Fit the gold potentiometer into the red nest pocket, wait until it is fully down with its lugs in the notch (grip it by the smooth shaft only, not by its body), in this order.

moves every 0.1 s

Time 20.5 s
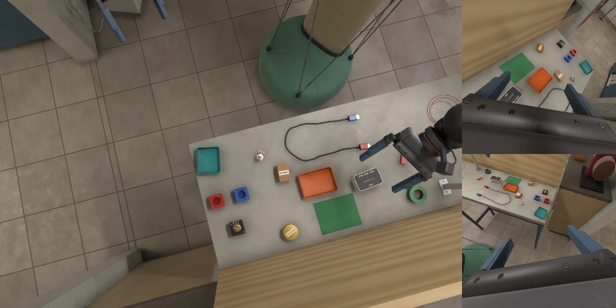C582 R450669348538561431428473436110e441713484 L593696264442568455427480565110e745687318

R500499502 L500498502
R500498502 L500499502
R500497502
R500494501e500496497 Le498495498
R500492501e501493497 Le498493499
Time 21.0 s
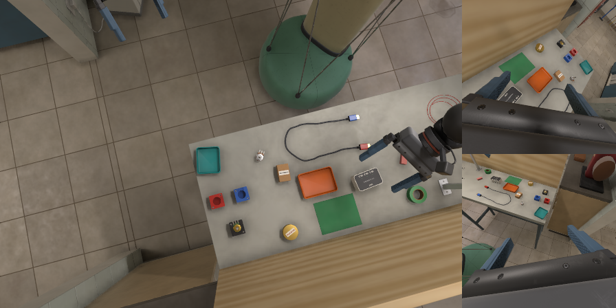C582 R450668348538561431428473436110e441713484 L593696264442568455427480565110e745687318

R500489502e501490498 Le498492500
R500488502e501490498 Le498492500
R500485502e500487497 Le498491500
R500483502e500485497 Le498490501
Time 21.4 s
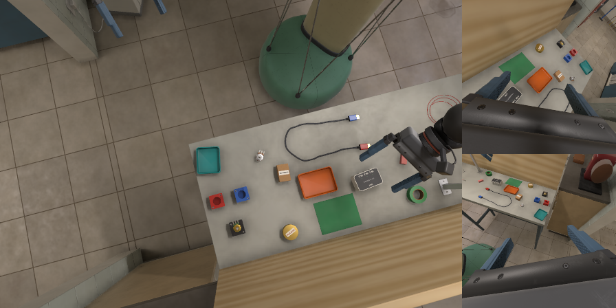C582 R450663348538561431428473436110e441708484 L593696264442568455427480565110e745685320

R500482502e500484497 Le498489502
R500481501e500482497 Le498488503
R500479501e500480497 L501499501e498488504
R500477502e500479497 Le497488504
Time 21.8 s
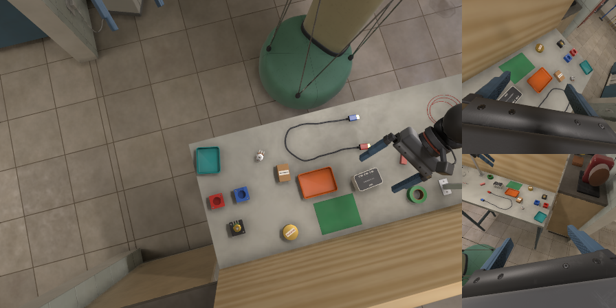C582 R450656348538561431428473436110e441700484 L593696264442568455427480565110e745680323

R500476502e500479497 Le497488504
R500476502e500479496 Le496488504
R500476502e500478496 L500499502e496489504
R500475502e500478496 Le496488504
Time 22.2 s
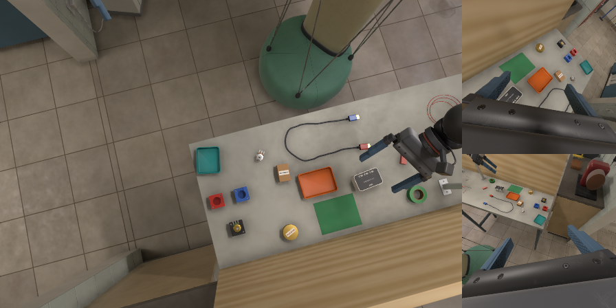C582 R450646348538561431428473436110e441691484 L593696264442568455427480565110e745675326

R500475502e500478496 Le496488504
R500475501e500477496 Le496489504
R500476501e500478497 Le495489504
R500478502e500479497 Le495490504
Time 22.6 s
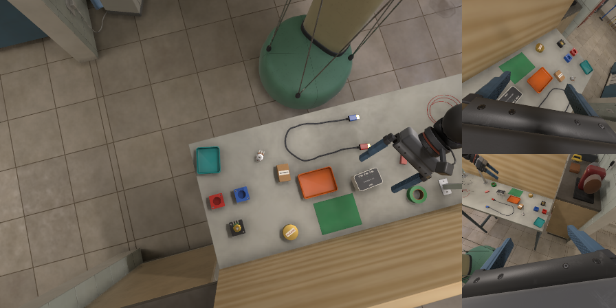C582 R450637348538561431428473436110e441681484 L593696264442568455427480565110e745670329

R500478502e500479497 Le495490504
R500479502e501480498 Le495491504
R500481502e501482498 Le495491504
R500483502e501484498 Le495492503
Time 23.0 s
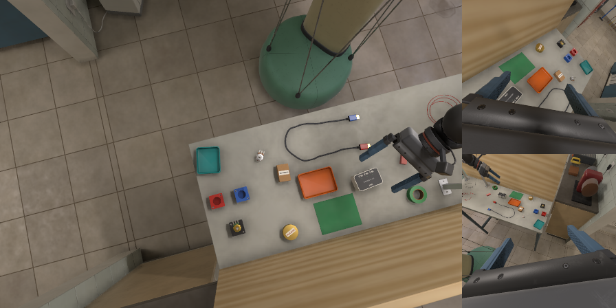C582 R450628348538561431428473436110e441673484 L593696264442568455427480565110e744665332

R500485502e501486497 L500498502e495494502
R500486501e500488496 Le495495501
R500488501e500490496 Le496496500
R500491502e500493496 L501498501
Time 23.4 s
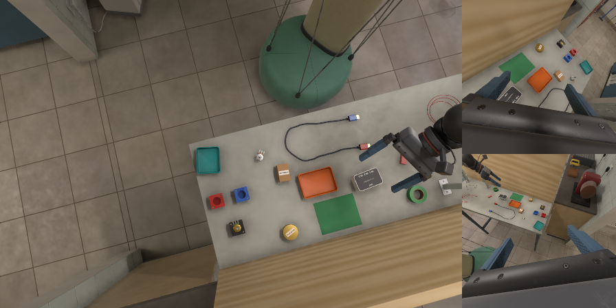C582 R450623348538561431428473436110e441667484 L593696264442568455427480565110e743663335

R500493502e500496497
hold
hold
hold
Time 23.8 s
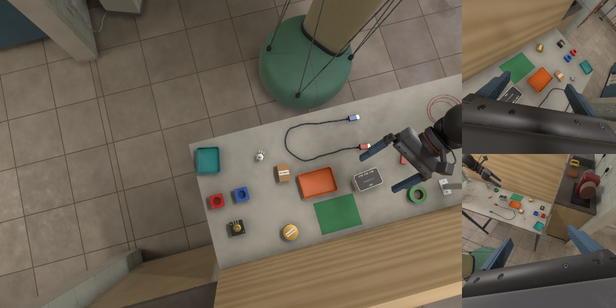C582 R450622348538561431428473436110e441666484 L593696264442568455427480565110e743662335

L494498499499498500500
L487499497499496500500
L478500494499494500500
L471501492498492500500e456544495
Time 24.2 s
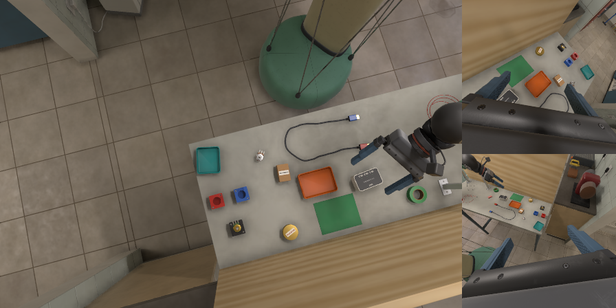C582 R450622348538561431428473436110e441666484 L587696262445567451423481560110e737669334

L462502489497488500500e440557498
L456503488496486499500e428561499
L451503488495484498500e418559499
L450504488494483498496e414552500
